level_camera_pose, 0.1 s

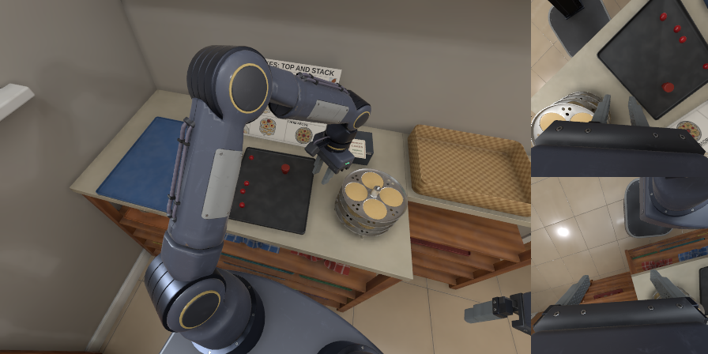R 403 473 26, 0 100 0, -89 0 45, 110. L 161 572 422, -11 99 -6, -49 0 87, 32. Base. Head 27 54. Camera 739, 0 81 59, 100 0 0
R601618256500600500411500545110 L540643355489599494451500587032 B500500500 E500500

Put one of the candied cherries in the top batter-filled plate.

L525649359488599493449500586032
